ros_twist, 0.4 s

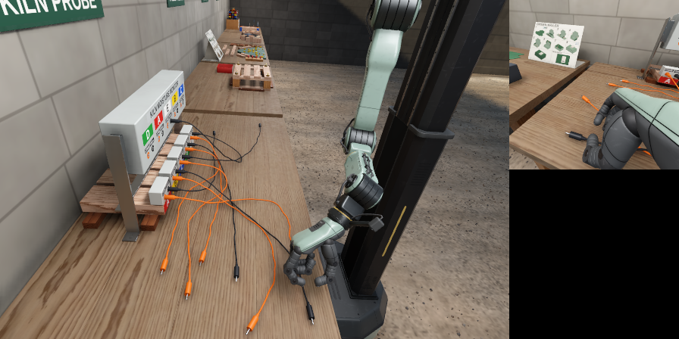R 324 531 46, -1 49 -87, 100 2 0, 9, tips 22 36 129, 23 77 131, 8 52 89, -13 48 80. Base. Camera 491 939 622, -3 -85 -53, -100 0 6

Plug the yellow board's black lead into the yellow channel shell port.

twist: {linear: {x: 0.000, y: 0.040, z: -0.037}, angular: {x: 0.00, y: 0.00, z: 0.04}}
gripper: {position: 0.009}
thumb: {thumb_x: 0.000, thumb_y: 0.000, thumb_z: 0.000}
index: {index_x: 0.000, index_y: 0.000, index_z: 0.000}
middle: {middle_x: 0.000, middle_y: 0.000, middle_z: 0.000}
ring: {ring_x: 0.000, ring_y: 0.000, ring_z: 0.000}
cmd_vel: {linear: {x: 0.000, y: 0.000}, angular: {z: 0.000}}
